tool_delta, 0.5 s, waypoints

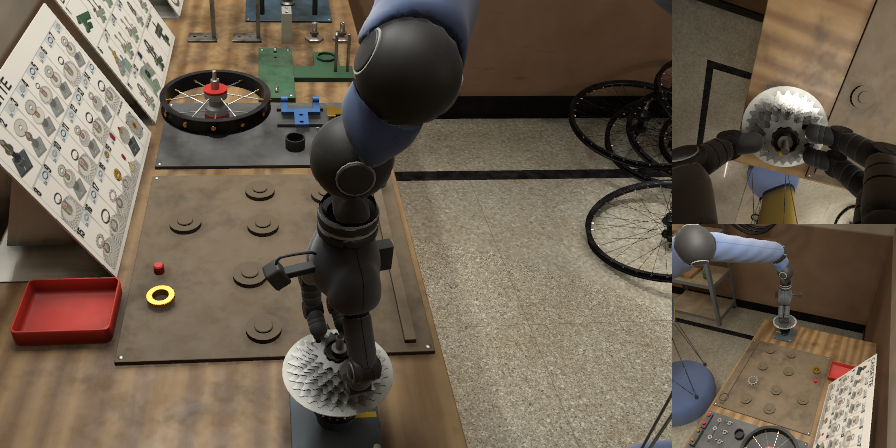R 31 609 538, 0 100 0, -31 0 95, 46, tips 0 -35 159, 15 34 160, -15 34 160. Base. Camera 728, 3 62 79, 100 -4 0

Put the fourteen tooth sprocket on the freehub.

R500500491500500500506t500497505i500503504m500503504 B500500500
